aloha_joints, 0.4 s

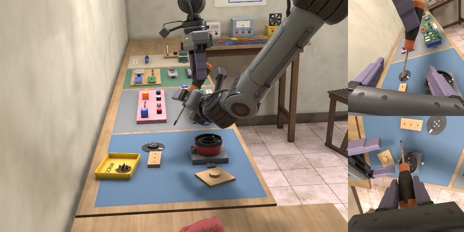R joints 68 22 -98 101 -65 -17 -30, 365 -8 244, -6 22 -97, 23 -95 -23, 34. L joints 38 43 -102 81 16 33 -173, 395 67 183, 23 -95 -23, -81 -6 -58, 94. Torso joints 670. Base. Camera 506 1176 544, -5 -94 -33, -100 7 -4
[0.672, 0.755, -1.782, 1.413, 0.277, 0.580, -3.012, 1.00, 1.189, 0.388, -1.717, 1.765, -1.134, -0.290, -0.524, 0.36, 0.670, 0.000, 0.000, 0.000]

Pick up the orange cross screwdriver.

[0.671, 0.744, -1.781, 1.407, 0.277, 0.575, -3.012, 1.00, 1.190, 0.389, -1.717, 1.767, -1.134, -0.291, -0.524, 0.25, 0.670, 0.000, 0.000, 0.000]
